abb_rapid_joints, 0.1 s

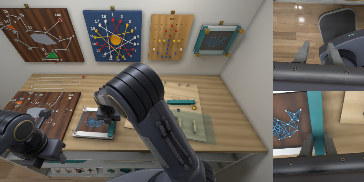R joints -54 52 -34 100 13 44 40, 425 4 62, 0 0 -100, -35 -94 0, 23. L joints -17 -13 3 129 -19 72 7, 254 200 221, 0 0 -100, -34 -94 0, 40. Torso joints 510. Base. Head -16 47. Camera 48 -21 703, 65 -19 -73, -28 -96 0
T_ROB_R: MoveAbsJ [-53.8,52.4,-33.9,99.7,12.6,44.2,39.6], vmax, fine, tool0;
T_ROB_R: g_MoveTo 23.0;
T_ROB_L: MoveAbsJ [-16.6,-12.6,3.3,129.0,-19.2,71.7,7.3], vmax, fine, tool0;
T_ROB_L: g_MoveTo 40.3;
Set_torso [509.9];
Set_base [0.0,0.0,0.0];
Set_head [-16.4,47.1];

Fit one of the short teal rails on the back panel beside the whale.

T_ROB_R: MoveAbsJ [-53.0,53.5,-33.2,100.2,13.0,42.4,39.2], vmax, fine, tool0;
T_ROB_R: g_MoveTo 13.4;
Set_base [0.0,-0.1,0.0];
